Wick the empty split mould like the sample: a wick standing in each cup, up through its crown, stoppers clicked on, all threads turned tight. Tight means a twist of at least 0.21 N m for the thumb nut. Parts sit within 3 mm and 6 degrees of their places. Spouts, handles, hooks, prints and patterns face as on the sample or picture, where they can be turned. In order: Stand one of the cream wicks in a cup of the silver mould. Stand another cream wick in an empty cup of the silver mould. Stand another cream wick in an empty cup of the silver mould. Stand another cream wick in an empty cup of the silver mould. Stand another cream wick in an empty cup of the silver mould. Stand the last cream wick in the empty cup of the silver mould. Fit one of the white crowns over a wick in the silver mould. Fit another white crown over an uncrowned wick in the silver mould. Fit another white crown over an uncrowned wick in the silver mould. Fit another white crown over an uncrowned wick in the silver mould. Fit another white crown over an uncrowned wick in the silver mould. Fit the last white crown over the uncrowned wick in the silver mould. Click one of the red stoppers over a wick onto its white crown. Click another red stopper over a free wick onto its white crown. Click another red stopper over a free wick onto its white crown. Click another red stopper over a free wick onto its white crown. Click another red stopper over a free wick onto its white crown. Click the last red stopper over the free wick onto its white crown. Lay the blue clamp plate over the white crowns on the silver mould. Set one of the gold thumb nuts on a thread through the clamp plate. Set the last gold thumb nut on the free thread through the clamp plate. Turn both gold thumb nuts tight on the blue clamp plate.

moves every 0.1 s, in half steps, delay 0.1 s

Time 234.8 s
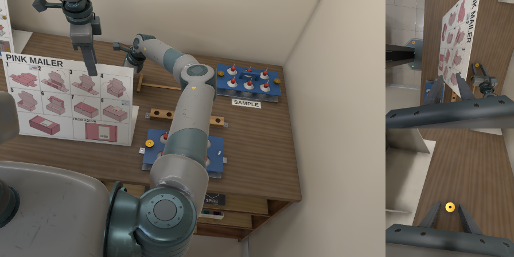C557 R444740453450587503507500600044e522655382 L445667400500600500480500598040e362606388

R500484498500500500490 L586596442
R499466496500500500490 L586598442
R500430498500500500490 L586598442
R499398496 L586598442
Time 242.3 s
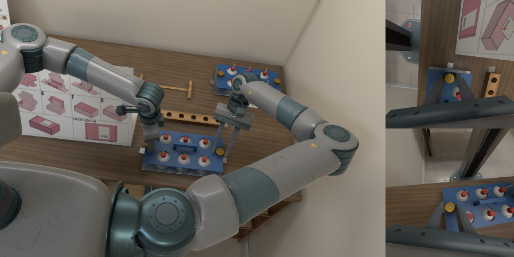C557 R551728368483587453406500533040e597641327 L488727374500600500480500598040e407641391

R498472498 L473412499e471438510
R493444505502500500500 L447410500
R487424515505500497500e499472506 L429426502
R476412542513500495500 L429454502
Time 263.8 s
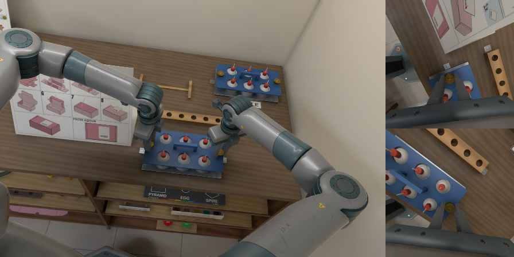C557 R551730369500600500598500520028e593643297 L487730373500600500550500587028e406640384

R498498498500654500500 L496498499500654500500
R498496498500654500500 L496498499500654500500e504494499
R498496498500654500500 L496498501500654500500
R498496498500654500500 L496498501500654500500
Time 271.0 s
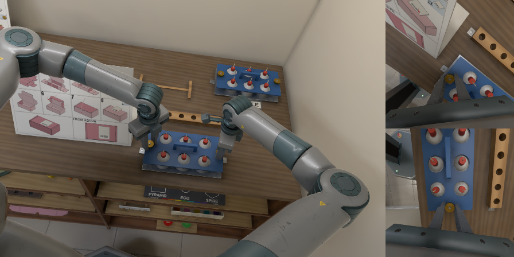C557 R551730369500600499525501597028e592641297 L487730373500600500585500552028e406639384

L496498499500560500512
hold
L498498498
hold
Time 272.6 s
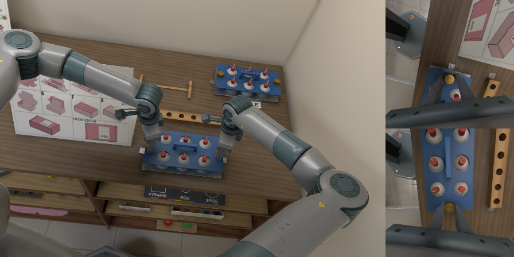C557 R551730369500600499525501597028e593642297 L487730374500600500449500586040e405642384

L498498498500346500500e498516498
L498500498500346500500
L498498498500346500500e500514498
L498498498500346500500
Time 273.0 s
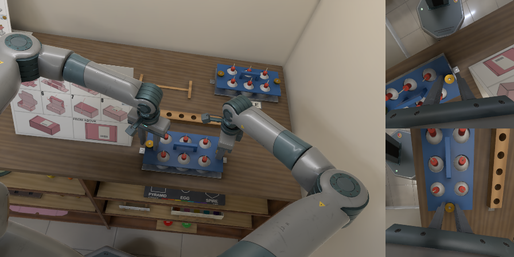C557 R551730369500600499525501597028e593641297 L487730374500600500402500519040e405644384

L498498498500346500500e498516498
L498500498500346500500
L500498498500354500500e498516498
L498498498502392500500
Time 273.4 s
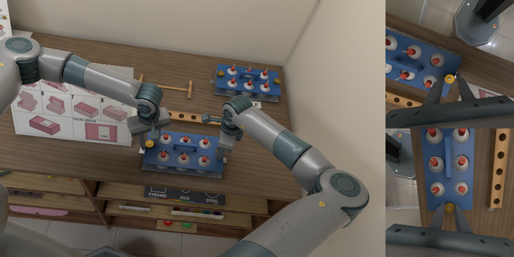C557 R551730369500600499525501597028e593641297 L487730374500600500420500440040e404646384

L498498498
hold
hold
hold
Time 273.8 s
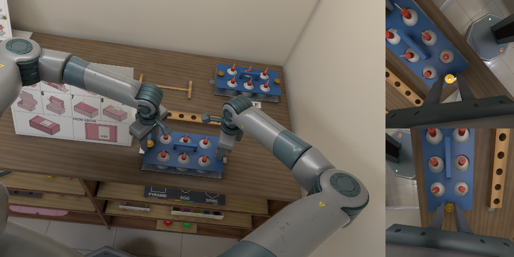C557 R551730369500600499525501597028e593641297 L487730374500600501438500421040e404647384

hold
L498498498500500500460
R500496498502502498500 L498498498500502498500
R500496498502516498500 L498498498500516500500
R500496498500534498500 L498498498500536500500
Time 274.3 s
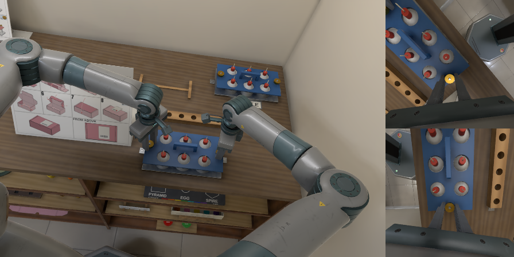C557 R551730369500600500526501597028e593641297 L487730374500600500438500421028e404647384

R500496498500558498500 L498498498500560500500
R498498498500494500500 L498498498500494500500
L498498498500474500500
hold
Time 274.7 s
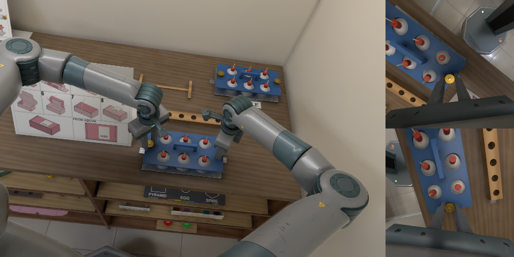C557 R551730369500600500538500592028e593642297 L487730374500600500428500430028e404648384

hold
hold
R498498498500514500500 L498498498500514500500e500496500
R498498498502530500500 L498498498500530500500
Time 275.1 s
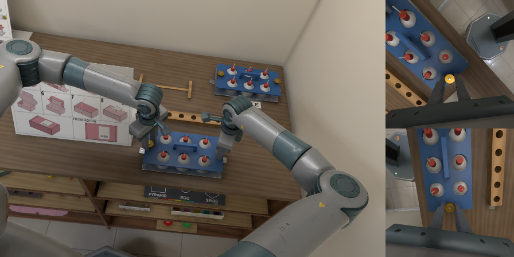C557 R551730369500600500530500596028e593642297 L487730374500600500435500424028e404648384

R498498498502544500500 L498498498500544500500
R498498498502546500500 L498498498500546500500
R498498498502534500500 L498498498500536500500
hold
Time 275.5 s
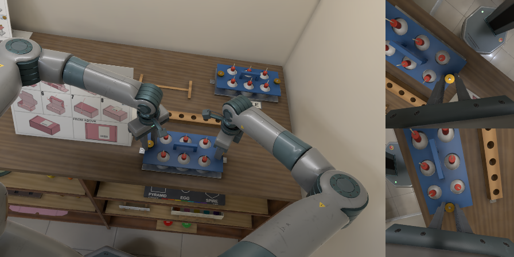C557 R551730369500600500547500588028e593642297 L487730374500600500422500437028e404647384

hold
hold
hold
hold
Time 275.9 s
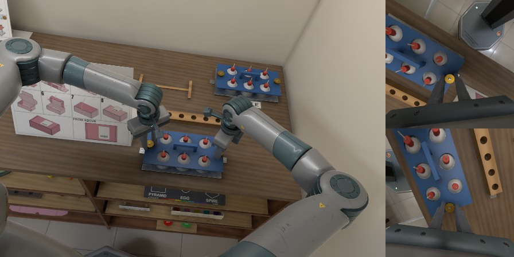C557 R551730369500600500554500584028e593642297 L487730374500600500417500444028e404647384

R498498498502516500500
R498498498502532500500
R498498498502544500500
R498498498502546498500
R498498498502536498500
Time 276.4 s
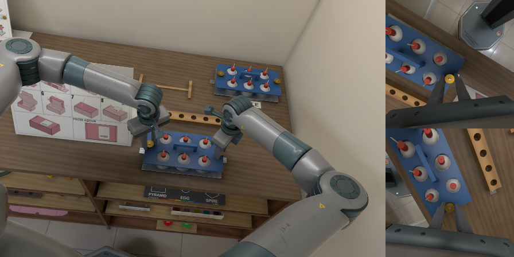C557 R551730369500600500567500575028e593643297 L487730374500600500417500444028e404647384

hold
hold
hold
hold
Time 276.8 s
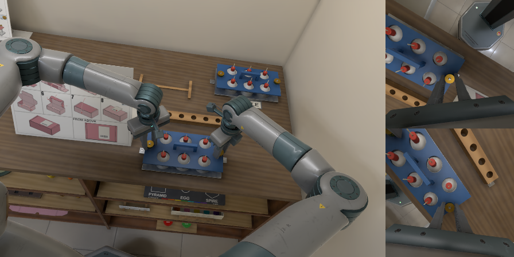C557 R551730369500600500575500566028e593643297 L487730374500600500417500444028e404647384

hold
R498498498500518500500e496496509 L497498496498518500500
R498498498500536500500 L497498496498536500500e506492501
R498498498500560500500 L497498496498560500500
R498498498500578500500 L497498496498578500500
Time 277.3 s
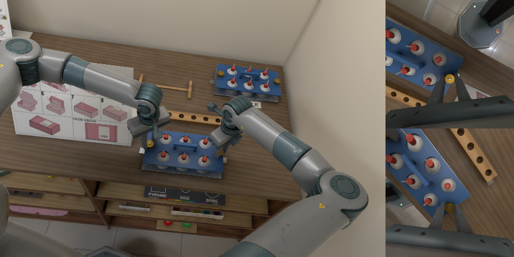C557 R551730369500600500580500560028e593642297 L487730374500600500413500450028e404647384

R498498498500588500500 L497498496498590500500
R498498498500594500500 L497498496498594500500
R498498498500594500500 L495498497500596500500
R498498498500596500500 L495498497500596502500e504492499
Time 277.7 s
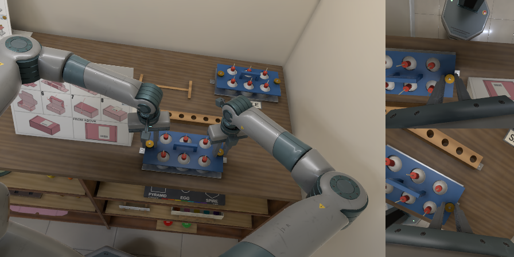C557 R551730369500600500599500514028e593643297 L487730374500600500400500499028e404645384

R498498498500596500500 L495498497500596502500
R498498498500596500500 L495498497500596502500
R498498498500596500500 L495498497500596502500e510488500
R498498498500596500500e497508505 L495498497500596502500
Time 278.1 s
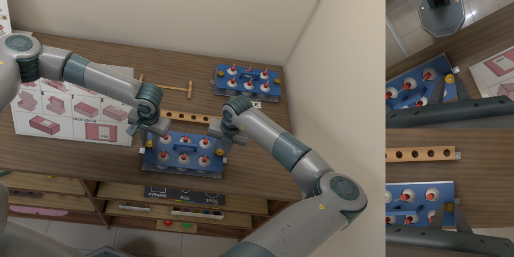C557 R551730369500600500595500469028e593644297 L487730374500600500410500543028e405644384

R498498498500596500500 L495498497500596502500
R498498498500594500500 L495498497500594500500
R498498498500480500500 L498498498500480500500
L498498500
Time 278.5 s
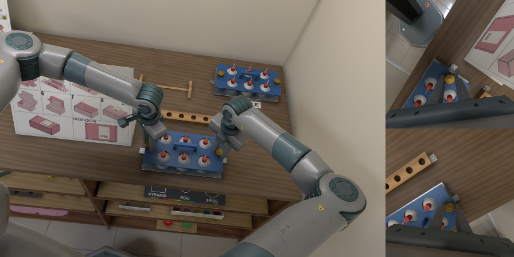C557 R551730369500600500564500423028e593645296 L487730373500600500446500584029e405642384

hold
hold
hold
R498498498500510500500 L498498500500510498500
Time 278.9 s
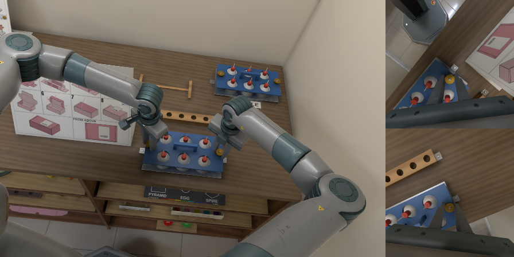C557 R551730369500600500581500441028e593645296 L487730373500600500428500569028e405643384

R498498498500528500500 L498498500500528498500
R498498498500544500500 L498498500500542498500e500496500
R498498498500548500500 L498498500502548498500
R498498498500536500500 L498498498502538500500
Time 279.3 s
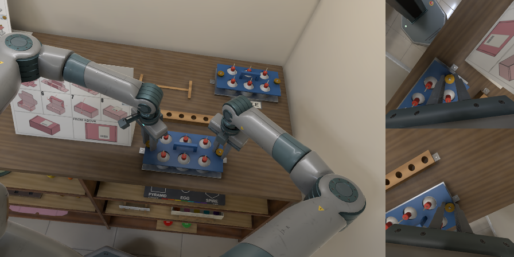C557 R551730369500600500572500431028e593645296 L487730374500600500436501577028e405643384

R498498498500522500500 L498498498
hold
hold
hold
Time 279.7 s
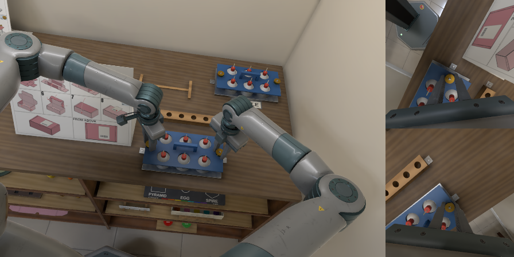C557 R551730369500600500564500423028e593645296 L488730374500600500446500584029e405642384

hold
hold
R498498498500502500512 L498498498500504500511
hold
hold
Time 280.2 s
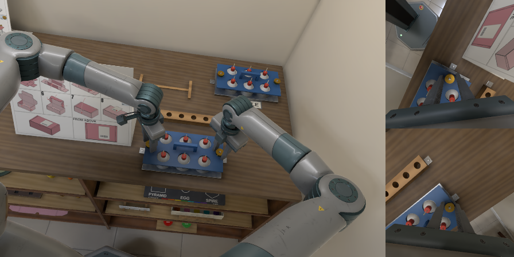C557 R551730369500600500563500422040e593645296 L488730374500600500447500585040e405642384

hold
R498494498 L498496498
R498486498 L496488499
R498472498 L496474499
